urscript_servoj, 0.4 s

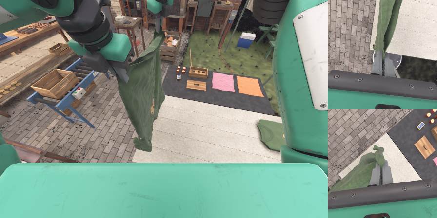R joints 122 -2 -124 48 131 -73 173, 776 28 704, 28 11 -95, 71 -69 13, 3. L joints 112 40 -71 131 110 -100 80, 391 122 707, 25 -6 -97, -25 -97 0, 3. Torso joints 933. Base. Head 0 54. Camera 130 2 914, 58 0 -81, 0 -100 0
servoj([2.1269, -0.0319, -2.1683, 0.8325, 2.2792, -1.2668, 3.0247]) # right
rq_move(249) # right
servoj([1.9524, 0.6941, -1.2358, 2.2800, 1.9142, -1.7537, 1.4007]) # left
rq_move(249) # left
set_torso([0.933])
set_base([0.000, 0.000, 0.0000])
set_head([0.0007, 0.9435])

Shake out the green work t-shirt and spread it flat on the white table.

servoj([2.1531, -0.0087, -2.3331, 0.9868, 2.3858, -1.0926, 3.0232]) # right
rq_move(255) # right
servoj([1.8750, 0.6503, -1.3119, 2.3609, 1.7918, -1.6830, 1.4910]) # left
rq_move(255) # left
set_base([0.000, 0.000, -0.0003])
set_head([0.0000, 0.9413])
